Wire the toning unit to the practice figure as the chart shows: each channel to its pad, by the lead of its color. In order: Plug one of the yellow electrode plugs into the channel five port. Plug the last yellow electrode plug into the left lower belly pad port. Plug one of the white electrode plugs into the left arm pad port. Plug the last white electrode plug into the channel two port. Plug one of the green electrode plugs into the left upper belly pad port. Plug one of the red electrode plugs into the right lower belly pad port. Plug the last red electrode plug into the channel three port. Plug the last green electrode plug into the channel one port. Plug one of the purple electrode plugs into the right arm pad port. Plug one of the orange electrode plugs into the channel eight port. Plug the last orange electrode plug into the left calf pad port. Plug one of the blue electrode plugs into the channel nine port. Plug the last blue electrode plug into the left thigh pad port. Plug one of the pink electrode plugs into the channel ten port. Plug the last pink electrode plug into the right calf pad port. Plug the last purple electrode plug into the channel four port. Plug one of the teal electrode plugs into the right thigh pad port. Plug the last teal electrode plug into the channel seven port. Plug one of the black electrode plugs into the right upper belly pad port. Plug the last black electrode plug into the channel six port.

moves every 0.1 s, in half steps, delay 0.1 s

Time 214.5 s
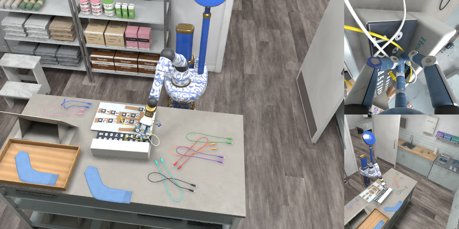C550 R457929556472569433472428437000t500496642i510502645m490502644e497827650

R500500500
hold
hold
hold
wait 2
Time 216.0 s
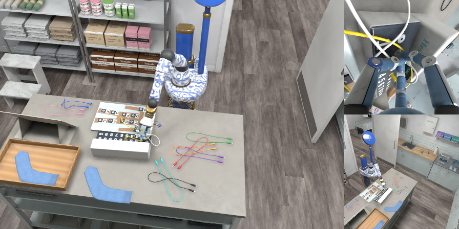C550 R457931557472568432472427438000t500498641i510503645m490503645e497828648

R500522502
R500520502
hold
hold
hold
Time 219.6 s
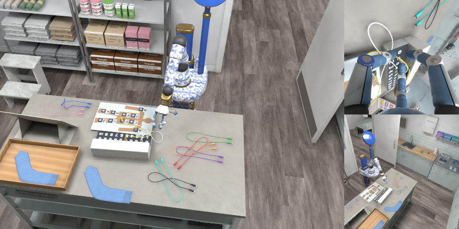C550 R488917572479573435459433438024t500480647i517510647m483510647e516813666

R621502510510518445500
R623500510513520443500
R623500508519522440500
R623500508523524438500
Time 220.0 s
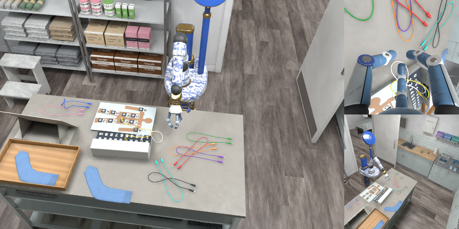C550 R519918575505583444424467443024t500480647i517510647m483510647e517811670

R623500508527526438500
R623502508531526437500
R623502508535526441500
R621502508538526445500
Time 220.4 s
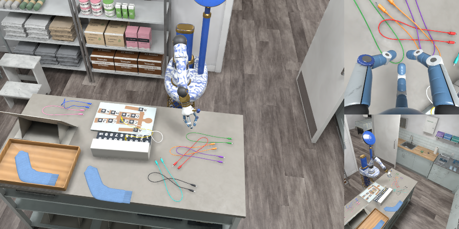C550 R547918578534585460410517460024t500480647i517510647m483510647e517813665

R621504508540524449500
R621506508542524452500
R621514508543522456500
R617524508541518462500
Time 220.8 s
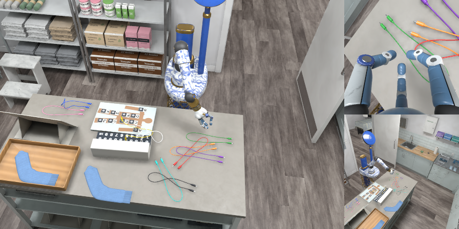C550 R575920580557579477418556488024t500480647i517510647m483510647e519819654

R609536507538516469500
R595544506532512475500
R571544506521508484500
R548538504509504491500
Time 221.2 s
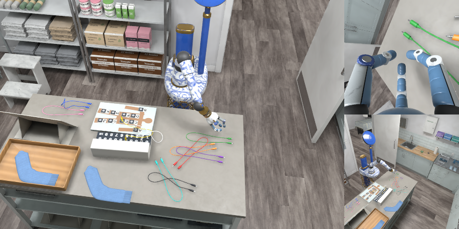C550 R596929583569572490429570510024t500480647i517510647m483510647e524830641

R524524502
hold
hold
hold
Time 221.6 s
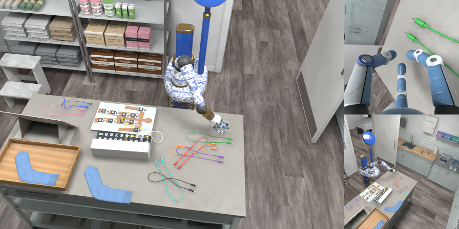C550 R600932583570571490430571511024t500480647i517510647m483510647e524832639

R520510474500498500500
R538524453500494500500
R538536455498494500500
R527538468498496500500
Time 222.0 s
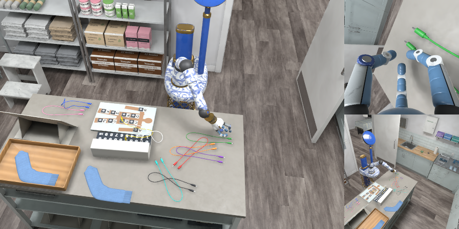C550 R606937575570571493430571508024t500480647i517510647m483510647e529840633

R512534481498498500500
R505532492
R502526498
R500520500
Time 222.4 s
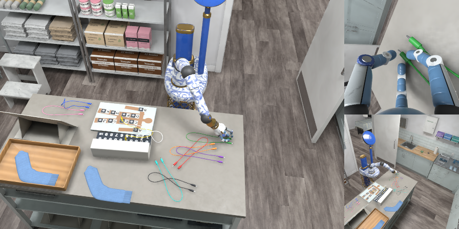C550 R608944573570571493429571507024t500480647i517510647m483510647e531846629

hold
R498504500i501501500
Ri501503500
hold
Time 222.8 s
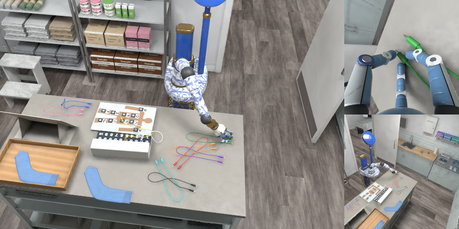C550 R608945573570571493430571507022t500480647i516508646m483508646e531847628

R500502500m500503500
Ri502504501m500503501
Rt500503500i499502501m502501501
R500506500t500505500i497500501m504500501
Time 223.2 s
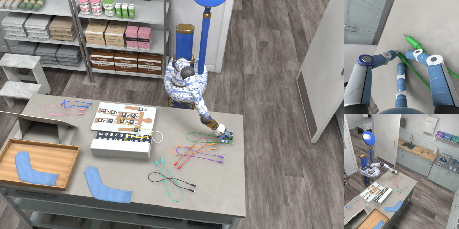C550 R608945573570571493430571507022t500480646i517508646m483508646e531847628

R500508500t500505500i496499501m504499500
R500510500t500505500i496500501m505499500
Rt500505500i496500500m505500500
R502508500t500505500i498502501m500503501
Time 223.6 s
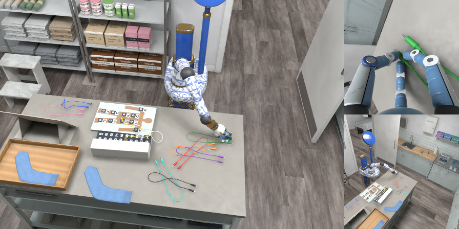C550 R608946573570571492430571507010t500487647i513503646m488504646e531848628

Rt500504498i493500497m507500497
R502508502t500512492i482494489m518494489
Rt500520486i472488480m528488480
Rt500521486i472488479m528488479
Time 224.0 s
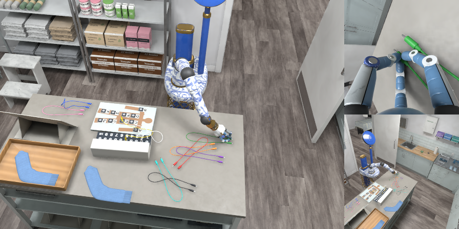C550 R608946573570571492430571507003t500491644i510501644m490501644e531848627

Rt500518488
R500508500i472491480
R500506500t500516490m526491481
R500496500
R500484500
R500474502t500516490i473490480m526489480
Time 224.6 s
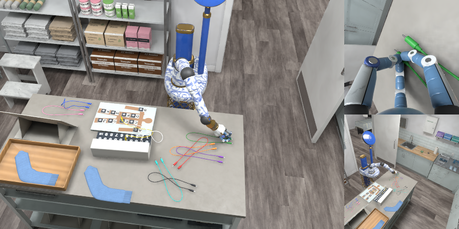C550 R608946573570571493430571507001t500494643i510501644m490501644e531847628

R500472502i473489479
R500484500
hold
R500498500
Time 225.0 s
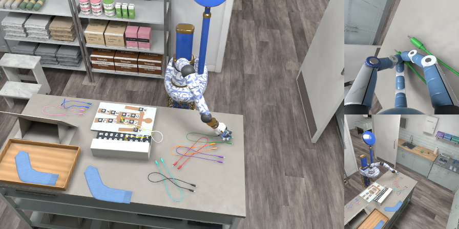C550 R608941573570571493429571507001t500494643i510501644m490501644e531844630

hold
hold
hold
R480462506
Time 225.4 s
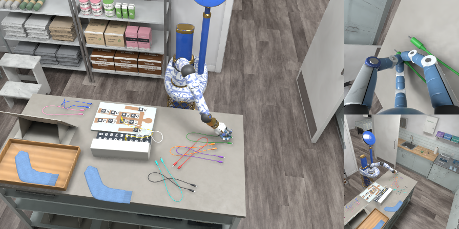C550 R608941573570571493429571507001t500494643i510501644m490501644e531844630

R461422511498498502500
R447400518495498508500
R440400521495498512500
R422414528493498515500
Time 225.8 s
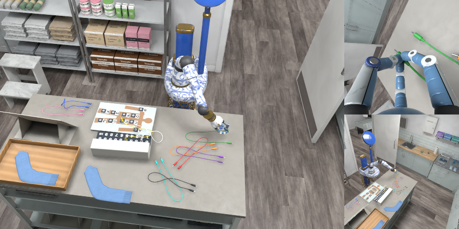C550 R597922576566574491426567505001t500494643i510501644m490501644e528829642

R404432532491496517500
R393458537492496519500
R385482540492496521500
R383492540492496523500
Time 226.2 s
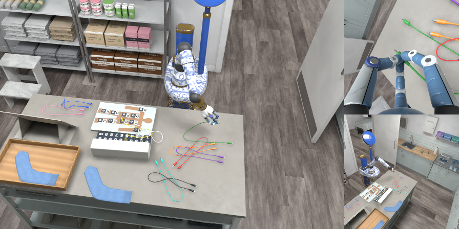C550 R574912584556581485418557498001t500495642i510501644m491501644e522816659

R383498540492496523500
R381500540492496525500
R381500542494494527500
R383500542494494527500
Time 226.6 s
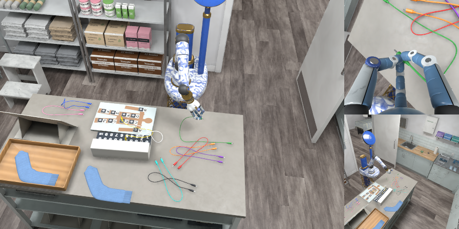C550 R547912593542589481409541493000t500495642i510501644m491501644e519810672

R383500540492496527500
R381500540492496529500
R381500542492494529500
R381500542494494529500
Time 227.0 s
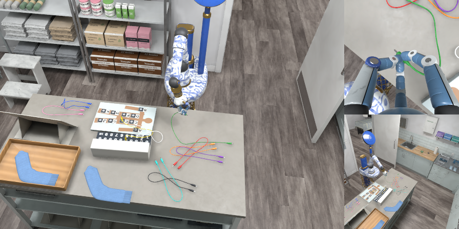C550 R521912602525594476403522487001t500495642i510501644m491502644e518807683

R383500542494494529500
R383500540494494531500
R381500540494494531500
R381500540494494531500
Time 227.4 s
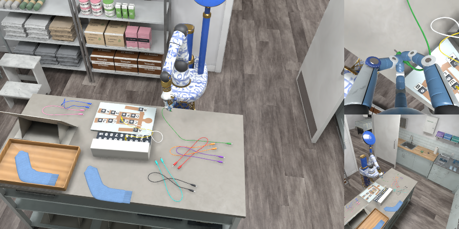C550 R495912611506596472402501482001t500495642i510501644m491502644e518806690

R381500542497496532500
R383500542499496532500
R381500540496496530500
R381502540496496530500
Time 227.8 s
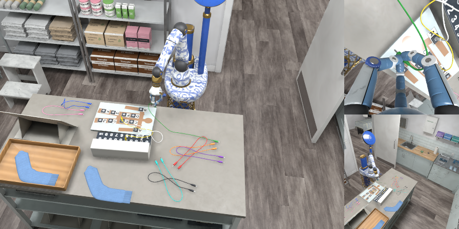C550 R468912620486594469405479479001t500495642i510501644m491502644e516806692

R381502542498496530500
R381500542500496530500
R381500542500496528500
R381502542500496528500
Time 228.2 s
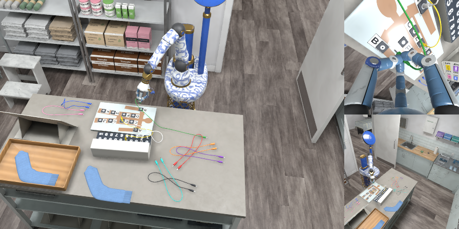C550 R442912629469589467412460476001t500495642i510501644m491502644e512807689

R379502542500498528500
R379502542500498528500
R385502538500498526500
R408502508502498524500
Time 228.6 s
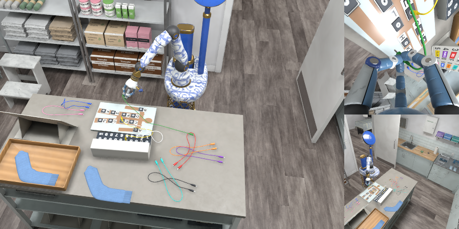C550 R416912637453582466422444474001t500495642i510500644m491502644e500809687

R442500473502498524500
R497500444502498522500
R546500428502498520500
R571498418501500518500
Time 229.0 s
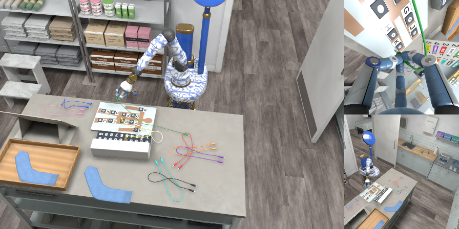C550 R413912627442574466432433471001t500495642i510500644m491502644e500811679

R577500413501500516500e567506438
R577512413501500512500e553512441
R573534418e539520437
R559554433
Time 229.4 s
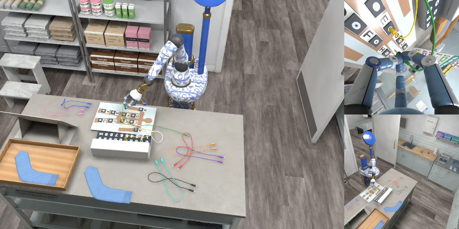C550 R429916608436569467437428471001t500495642i510500644m491502644e512814665

R537568459
R517564483
R507552493
R504532498
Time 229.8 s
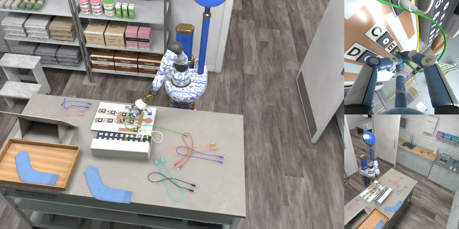C550 R434929602436569467437428471001t500495642i510500644m491501644e508820655

R502512500
hold
hold
hold
hold
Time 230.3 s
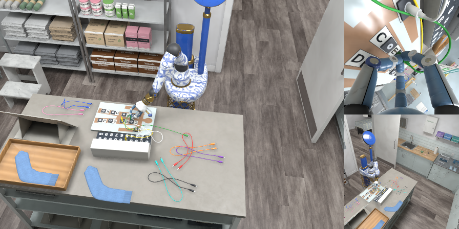C550 R435931602436569466437428471001t500495642i510500644m491501644e507820655

hold
R500504498
R504508496498502500500
R506508498496502500500
R504506502496502500500
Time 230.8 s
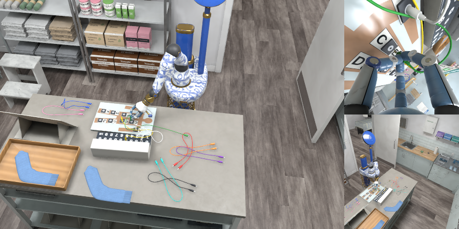C550 R435932601436569466437427473001t500495642i510500644m491501644e506821654

R502504502498502500500
R502506500
hold
R500504500
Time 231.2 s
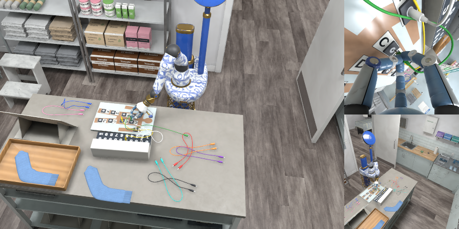C550 R436933601435568466437427474001t500495642i510500644m491501644e506822653

hold
R500502500
hold
hold
R500502500
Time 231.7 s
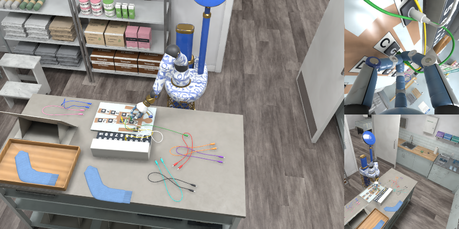C550 R436934601435568466437427474001t500495642i510501644m491502644e505822653

hold
R500502500
R500500500
hold
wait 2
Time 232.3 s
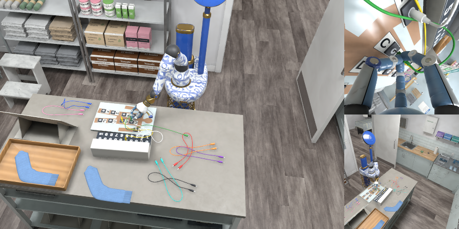C550 R436934601435568466437427474001t500495642i510501644m491502644e505822653

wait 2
R500498500
R500496500
R498494502500502500500
R496496504
R496500504
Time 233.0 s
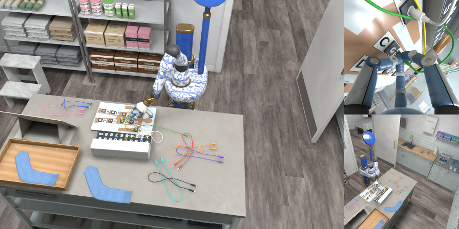C550 R435933602435568467437427474001t500495642i510500644m491502644e506822653

R498502504
R500502502
R500502500
R500502500
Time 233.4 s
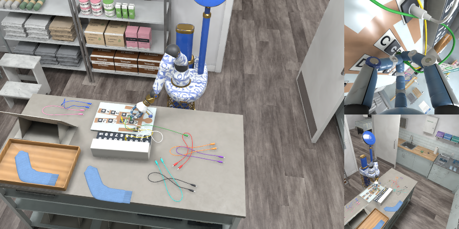C550 R435934602435568467437427474001t500495642i510500644m491502644e505822653

R500502500
R500502500
R500502500
hold
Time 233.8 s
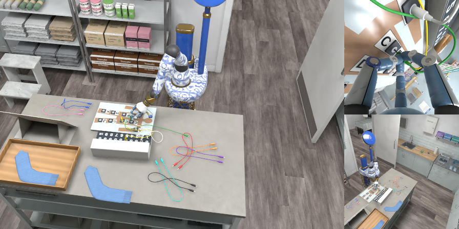C550 R435934602435568467437427474001t500495642i510501644m491502644e505822653

R500502500
hold
hold
R500502500
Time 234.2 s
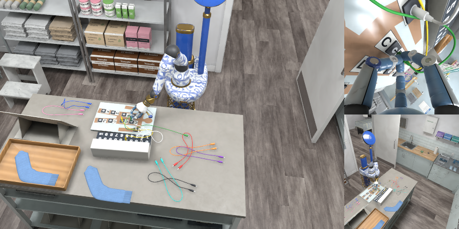C550 R435935602435568467437427474001t500495642i510501644m491502644e505822653

hold
R498502500
R498504500
R500500500
hold
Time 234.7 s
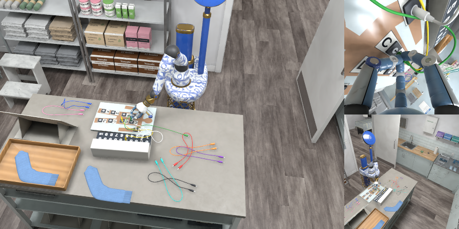C550 R435935602435568467437427474001t500495642i510501644m490502644e505822653

hold
hold
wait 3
R498504500t500516488i470488476m529487476
R498510500t500517488
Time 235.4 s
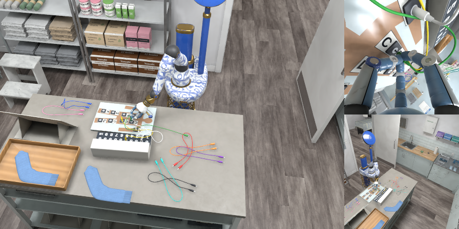C550 R435935602435568466437427474000t500495642i510501644m490502644e505822653

R500514500i470488475
R500516500
R500514500
R500514500500500500500
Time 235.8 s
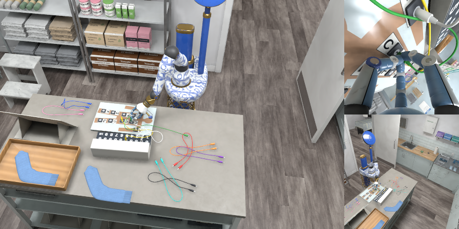C550 R435937602435568466437427475000t500496641i510501644m491503644e503824651

R500516500
R500516502
R500518502
R500520502t500513490
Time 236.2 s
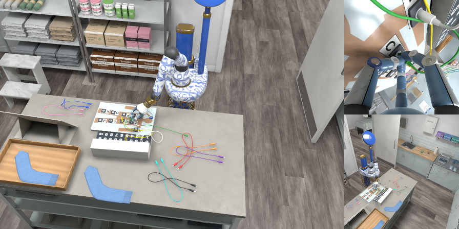C550 R436938602434567466437426475000t500499640i511502645m491505644e503824651

hold
R500510500
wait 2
R500500498500500500500
hold
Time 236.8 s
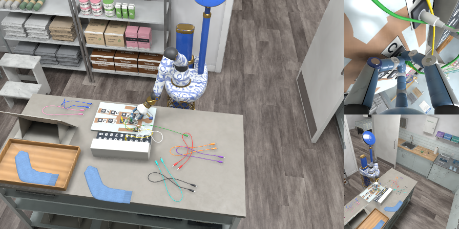C550 R436939602434567466437426475000t500499640i511501645m491505644e502825650

hold
hold
R500500500
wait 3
Ri470487475m528485476
Rt500509493i474489480m524488481
Rt500499500i487496492m511495493
R500502500t500487505i501505501m497503501
